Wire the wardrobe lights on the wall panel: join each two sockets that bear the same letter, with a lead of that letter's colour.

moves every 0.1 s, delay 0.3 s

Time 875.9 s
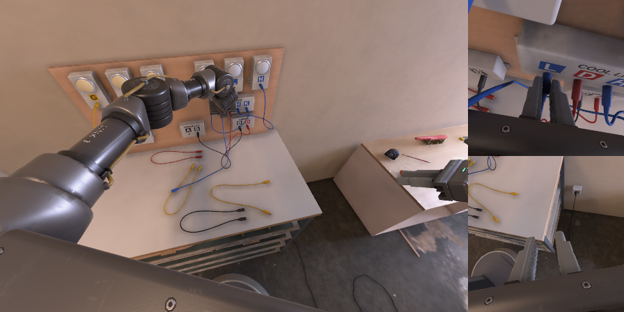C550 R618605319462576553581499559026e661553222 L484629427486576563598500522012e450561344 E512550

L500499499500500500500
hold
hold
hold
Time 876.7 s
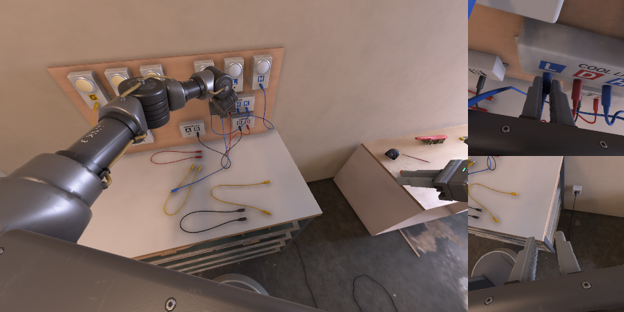C550 R618605319462576553581500559026e661553222 L485629426486575564598500522012e448561343 E512550

L500499499500500500514
hold
hold
hold
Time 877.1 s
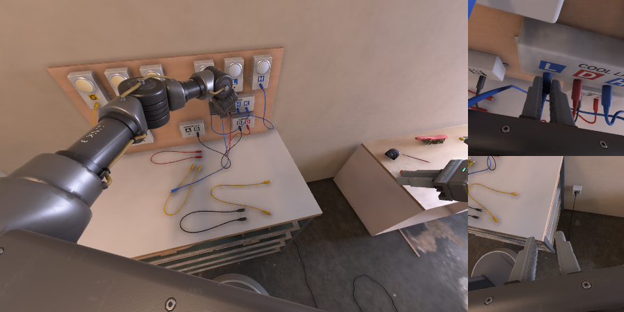C550 R618605319462576553581500559026e661553222 L485629426486575564598500522012e448561343 E512550

hold
L500496495
L502489487499500501500
L506483472499506501500e477496502
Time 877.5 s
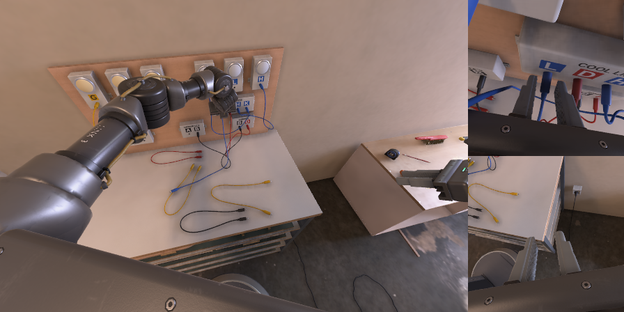C550 R618604319462576553581499559026e661553222 L485629426486575564598500522026e448561344 E512550

L511478458499516500500e459498501
L513480449500526500500e445497500
L511486445499534500500
L507498446498540500500
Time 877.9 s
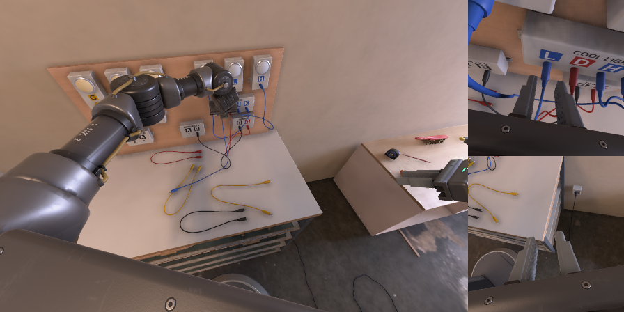C550 R618605319462576553581500559026e660553222 L486624419489576564599501517026e444559344 E512550

L499510454496544501500
L493518461496545501500
L490520465496545502500e444510480
L488521464496545502500e454505481
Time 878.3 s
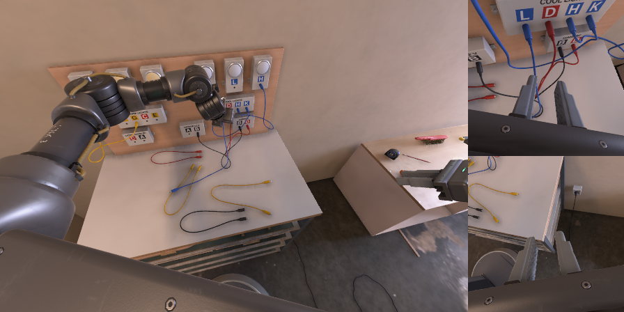C550 R618605319462576553581500559026e661553222 L490621397522577559593501463026e415560341 E512550

L487520463497545503500
L487520463498545503500
L485521464498546503500
L484521466498545503500
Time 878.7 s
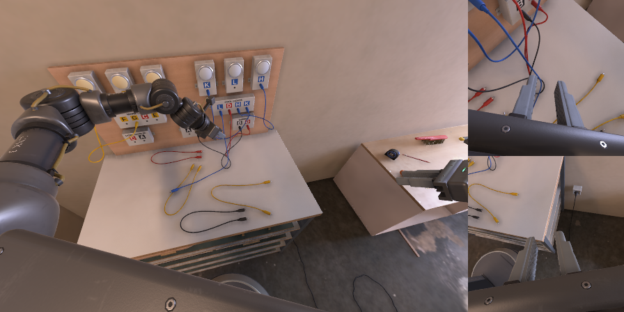C550 R618605319462576553581499559026e661553222 L487628385546581538563501422026e400563336 E512550

L482520468499544503500
L481519470500544502500e510492507
L480519472500544502500e517490510
L479520474500545502500e526488513
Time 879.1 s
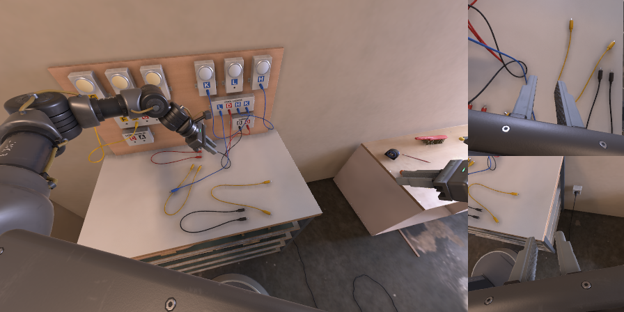C550 R618605319462576553581499559026e661553222 L480636371555583504506501400026e394563332 E512550

L478520477501545502500
L477519481501544501500
L475520483501544501500
L474520485500545500500
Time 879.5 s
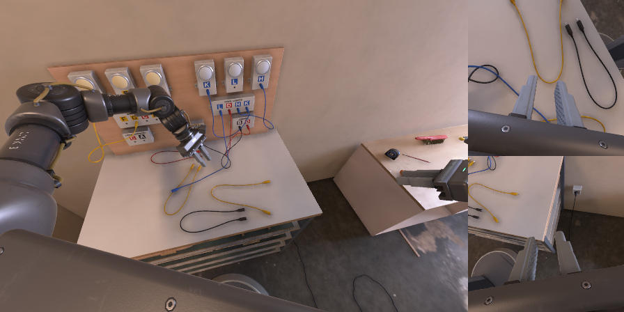C550 R618604319462576553581499559026e661553222 L473644360546585473449500414026e399560336 E512550

L473519488500545500500
L472519491500545500500
L472519494499544500500e550504507
L471520496499545501500e547511504
